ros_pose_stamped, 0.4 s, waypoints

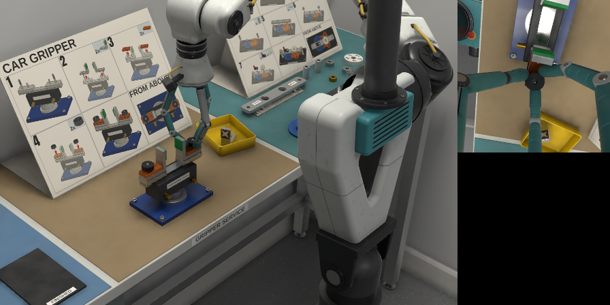R 405 30 122, -1 -1 -100, 96 -30 -1, 18, tips 0 -14 198, 15 5 199, -13 10 199. Camera -554 968 976, 56 -62 -55, -73 -69 2
pose: {position: {x: 0.4046, y: 0.0304, z: 0.1215}, orientation: {x: -0.805, y: -0.593, z: 0.005, w: 0.000}}
gripper: {position: 0.0180}
thumb: {thumb_x: 0.0000, thumb_y: -0.0136, thumb_z: 0.1983}
index: {index_x: 0.0153, index_y: 0.0047, index_z: 0.1989}
middle: {middle_x: -0.0132, middle_y: 0.0101, middle_z: 0.1990}

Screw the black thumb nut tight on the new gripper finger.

pose: {position: {x: 0.4055, y: 0.0296, z: 0.1228}, orientation: {x: -0.834, y: -0.551, z: 0.004, w: -0.001}}
gripper: {position: 0.0155}
thumb: {thumb_x: 0.0000, thumb_y: 0.0076, thumb_z: 0.1898}
index: {index_x: -0.0186, index_y: -0.0022, index_z: 0.1849}
middle: {middle_x: 0.0128, middle_y: -0.0109, middle_z: 0.1850}
